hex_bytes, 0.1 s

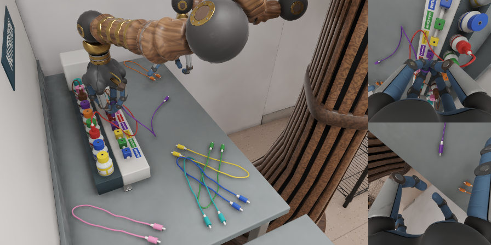R -6 593 1095, 0 100 0, -41 0 91, 25, tips 0 -23 163, 145 0 159, 0 23 163, -145 0 159. L -241 559 769, 0 100 6, -9 6 -99, 0, tips 0 8 178, 9 0 178, 0 -12 178, -11 0 179. Base. Camera 1562, 0 63 78, 100 -1 0

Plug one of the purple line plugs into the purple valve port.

8867DC84E7F77F6706DEB8008008008008008008008008008008008007FD7FF826800800800FFF800800800800800800800800800800800800800800800
